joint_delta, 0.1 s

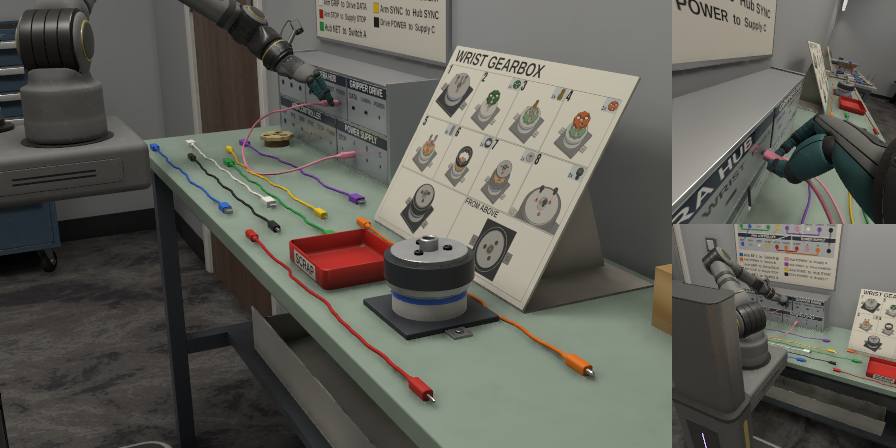R joints -67 52 -52 98 -18 38 146, 561 92 931, 58 0 -81, 2 -100 1, 1, tips 15 29 104, 14 47 105, 6 38 53. Torso joints 567. Base. Camera -74 -1542 1224, 35 89 -30, 93 -38 -4

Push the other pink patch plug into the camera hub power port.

R515509508478504505494499t503529485i506471483m500500501
